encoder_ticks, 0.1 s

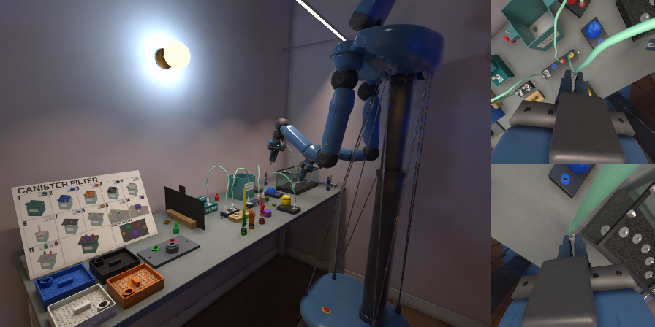R joints -18 -13 110 2 -75 -36, 415 -96 928, 35 16 -93, 77 -61 18, 10. L joints -5 2 124 8 -104 -37, 483 154 1079, 34 -16 -93, -68 -72 -13, 10. Torso joints 830. Base. Camera -294 1345 1294, 63 -76 -17, -77 -64 3
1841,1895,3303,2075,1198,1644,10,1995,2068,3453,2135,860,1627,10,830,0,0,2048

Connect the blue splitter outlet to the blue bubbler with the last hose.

1823,1947,3223,2112,1282,1730,0,2078,2057,3441,2196,930,1643,0,830,0,0,2048
